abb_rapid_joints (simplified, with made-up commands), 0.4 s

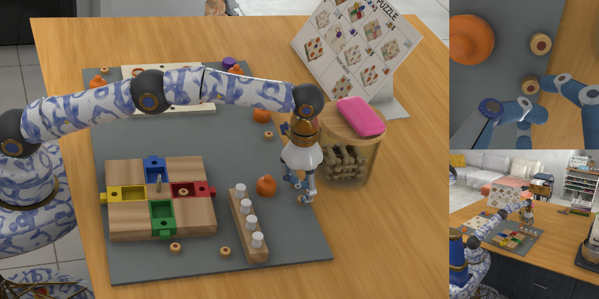R joints 21 57 -8 35 7 84 1, 653 -261 48, 8 -4 -100, 89 -44 9, 34, tips 0 18 124, 25 14 147, -25 14 147. Torso joints 432. Base. Camera 17 -1304 1152, 30 71 -64, 94 -32 9
MoveAbsJ [21.2,56.6,-8.0,34.5,6.6,83.8,0.6], v10, fine, tool0;
g_MoveTo 34.1;
Set_thumb [0.0,18.4,124.4];
Set_index [24.9,13.8,146.6];
Set_middle [-24.5,14.0,146.7];
Set_torso [432.4];
Set_base [0.0,0.0,0.0];

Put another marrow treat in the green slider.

MoveAbsJ [21.6,57.8,-7.8,32.8,6.9,85.0,0.5], v20, fine, tool0;
g_MoveTo 34.3;
Set_thumb [0.0,18.2,119.8];
Set_index [25.0,13.8,146.5];
Set_middle [-24.1,14.3,146.7];
Set_base [0.2,0.2,0.0];
